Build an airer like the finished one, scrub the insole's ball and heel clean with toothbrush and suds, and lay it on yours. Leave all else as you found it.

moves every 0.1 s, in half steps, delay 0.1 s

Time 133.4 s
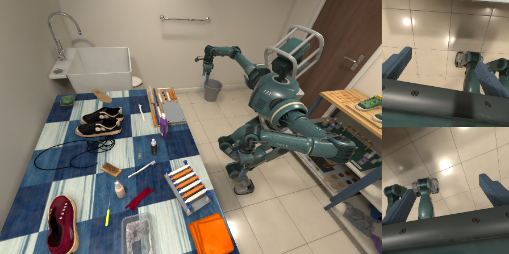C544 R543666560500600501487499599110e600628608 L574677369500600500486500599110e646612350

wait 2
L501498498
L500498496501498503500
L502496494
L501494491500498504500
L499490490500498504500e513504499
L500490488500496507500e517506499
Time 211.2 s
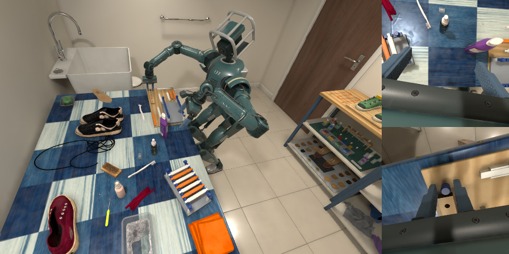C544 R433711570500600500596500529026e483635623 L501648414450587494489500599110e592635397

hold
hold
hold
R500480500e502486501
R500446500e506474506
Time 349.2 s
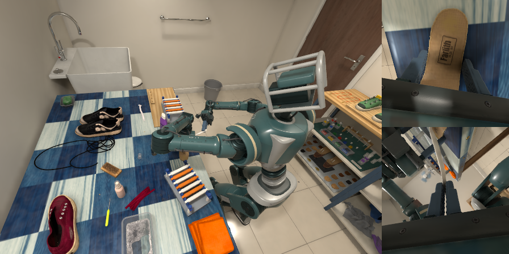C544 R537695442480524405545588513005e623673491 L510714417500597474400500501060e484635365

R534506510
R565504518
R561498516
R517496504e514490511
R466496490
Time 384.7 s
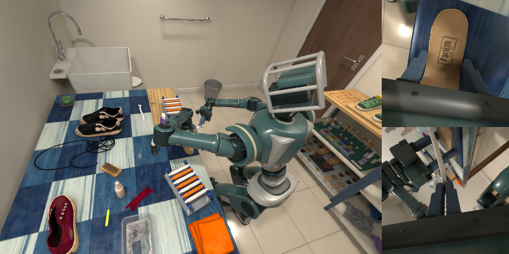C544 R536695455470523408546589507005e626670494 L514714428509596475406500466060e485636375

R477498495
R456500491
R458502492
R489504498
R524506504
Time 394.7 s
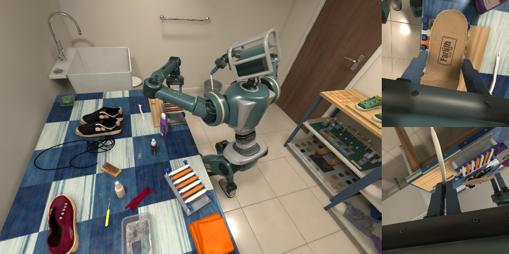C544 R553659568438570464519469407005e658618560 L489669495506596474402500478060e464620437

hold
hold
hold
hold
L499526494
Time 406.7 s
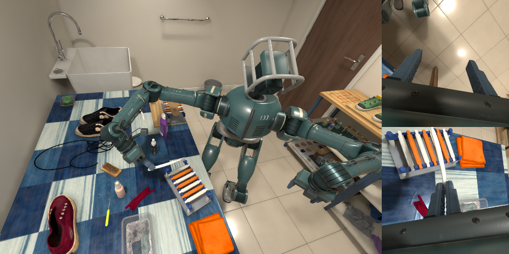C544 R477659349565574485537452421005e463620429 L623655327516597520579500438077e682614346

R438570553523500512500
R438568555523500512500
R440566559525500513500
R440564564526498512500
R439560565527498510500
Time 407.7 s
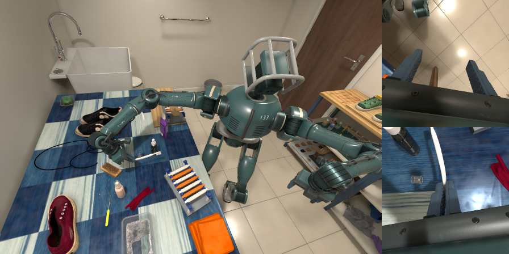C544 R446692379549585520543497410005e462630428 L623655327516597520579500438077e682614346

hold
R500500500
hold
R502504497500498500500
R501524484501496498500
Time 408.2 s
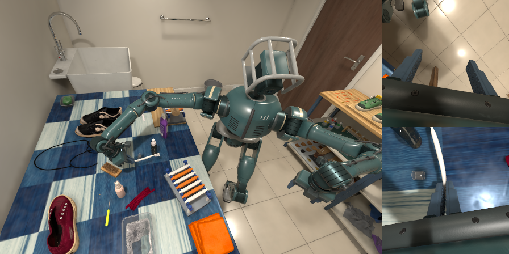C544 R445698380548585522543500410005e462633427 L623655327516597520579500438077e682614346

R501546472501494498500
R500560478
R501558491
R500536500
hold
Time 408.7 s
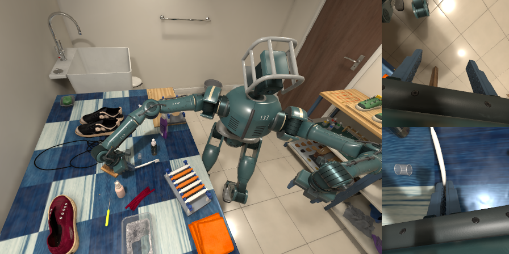C544 R445709376548584525546500411005e464639418 L623655327516597520579500438077e682614346

hold
R500500500
hold
R500504500
R500508500
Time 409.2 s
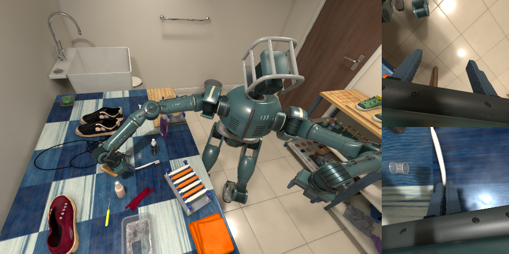C544 R445711376548585524546500411005e464640418 L623655327516597520579500438077e682614346

R500510500
R500510500
R498510499499500502500
R500500500
hold
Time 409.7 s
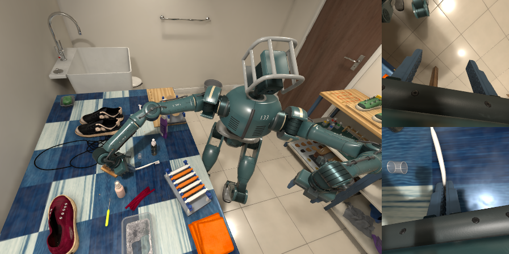C544 R445712376548584524546500411005e465641418 L623655327516597520579500438077e682614346

R500500500500500500500
hold
hold
hold
hold
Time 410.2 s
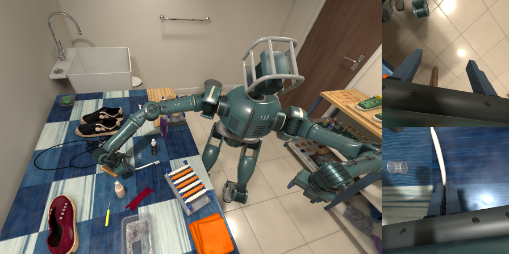C544 R445712376548584524546500411005e464641418 L623655327516597520579500438077e682614346

R498500499500500500515
hold
R501500498
hold
hold
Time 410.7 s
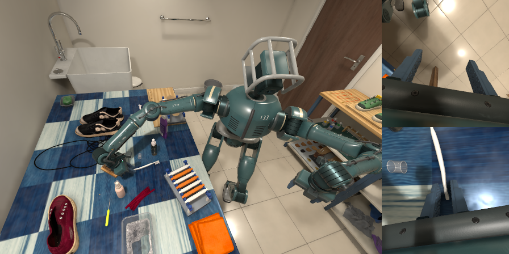C544 R445712376548584524546500411020e464641418 L623655327516597520579500438077e682614346

hold
hold
hold
hold
R500478500
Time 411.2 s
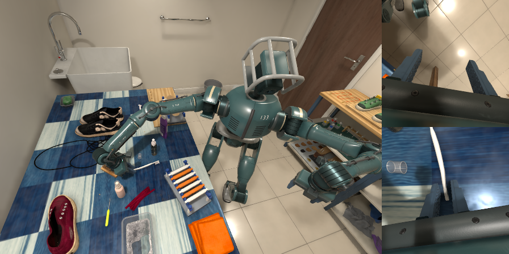C544 R445712376548584524546500411020e464641418 L623655327516597520579500438077e682614346

R502454501500500500520
R508428503
R513412506
R515400507
R515396510
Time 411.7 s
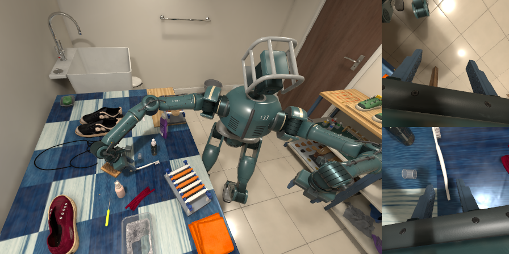C544 R446699377547585524546500411040e463634423 L623655327516597520579500438077e682614346

R513396509500500500500
R512406508
R508440505
hold
hold
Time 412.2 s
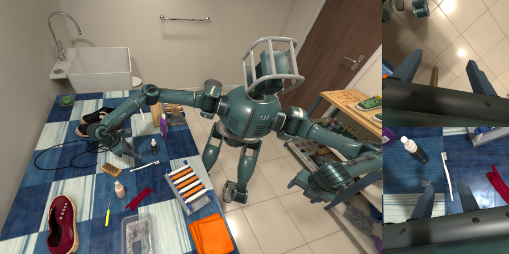C544 R449675379547585524545500411040e462625431 L623655327516597520579500438077e682614346

hold
R535472508500500500520e498486529
R572446518498500499540e495478559
R595438519492500497500e494490572
R602450511490500493500
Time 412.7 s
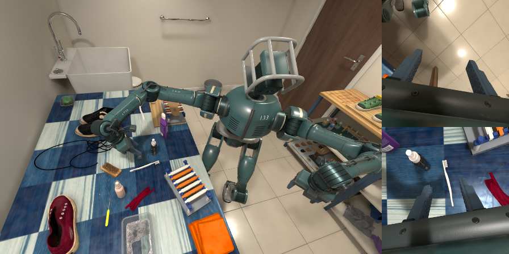C544 R456669381547585524546500411052e461623437 L623655327516597520579500438077e682614346

R608462506485500490500
R613468502483500489500
R616470501482500488500
R609474501482500488500
R571484501
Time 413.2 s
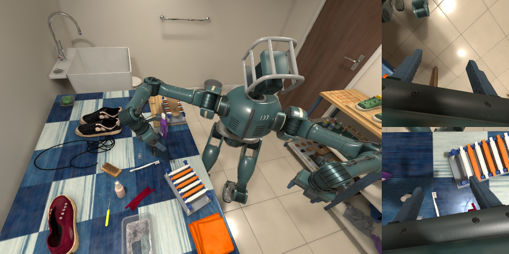C544 R484659383552584513545485412080e460626450 L623655327516597520579500438077e682614346

R526492500495502497500
R504498498
hold
hold
hold
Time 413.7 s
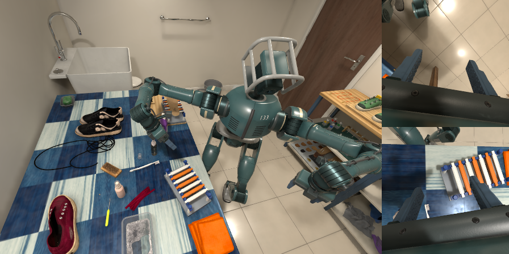C544 R493657383555583508544479413080e460627453 L623655327516597520579500438077e682614346

hold
hold
hold
hold
hold
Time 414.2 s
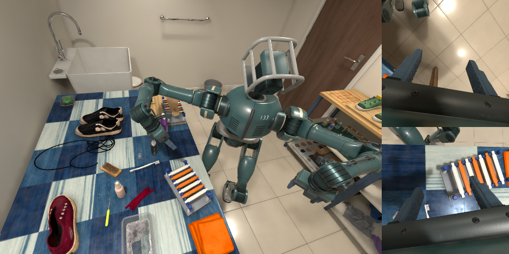C544 R493657383555583508544479413080e460627453 L623655327516597520579500438077e682614346

hold
hold
hold
hold
hold
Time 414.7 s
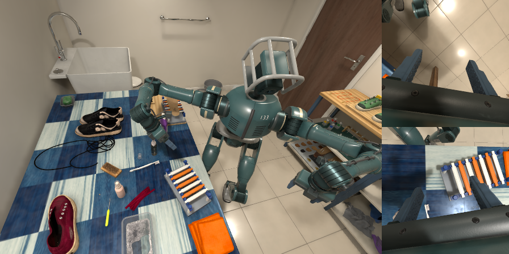C544 R493657383555583508544479413080e460627453 L623655327516597520579500438077e682614346

hold
hold
hold
hold
hold
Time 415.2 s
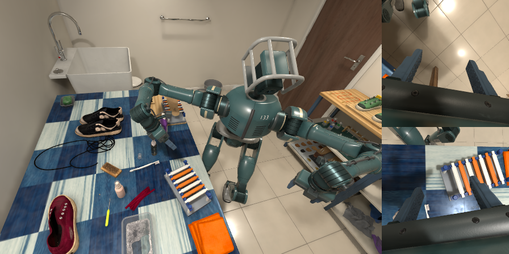C544 R493657383555583508544479413080e460627453 L623655327516597520579500438077e682614346

done
